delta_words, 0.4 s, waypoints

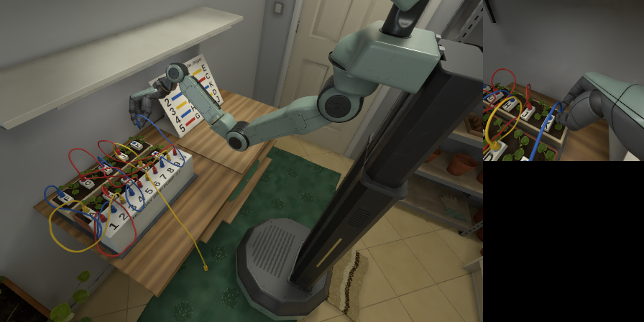R -371 616 784, -19 86 -47, -93 1 38, 0, tips 20 44 148, 21 71 150, 8 54 76, -13 52 68. Base. Camera 1613, 6 72 69, 100 -9 0

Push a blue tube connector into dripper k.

R left 12 down 13 away 7 tipleft 1t503513496i502487496m500500500r500500499 B500500500
